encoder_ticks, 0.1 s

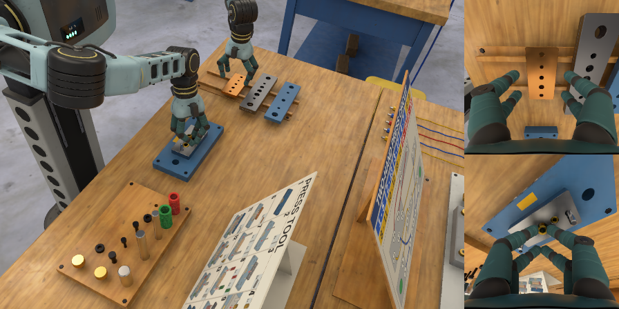R joints 96 9 -113 99 -99 76 -144, 430 -6 59, 19 -15 -97, 56 83 -1, 9, tips 19 -11 131, 19 14 131, -19 6 129, -19 -8 129. L joints 100 71 -117 114 -95 72 43, 418 314 62, 0 0 -100, 100 0 0, 66, tips 19 41 131, 19 -41 132, -19 -41 131, -19 41 130. Torso joints 743. Camera 791 -629 803, -24 62 -74, 90 43 7
3141,2155,762,3173,919,2910,406,9,19,-11,131,19,14,131,-19,6,129,-19,-8,129,3180,2859,718,3344,970,2871,2536,66,19,41,131,19,-41,132,-19,-41,131,-19,41,130,743

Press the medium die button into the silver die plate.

3109,2204,795,3133,990,2879,301,0,19,-6,129,19,6,128,-19,4,128,-19,-6,128,3180,2859,718,3344,970,2871,2536,67,19,41,131,19,-42,132,-19,-42,131,-19,41,130,743
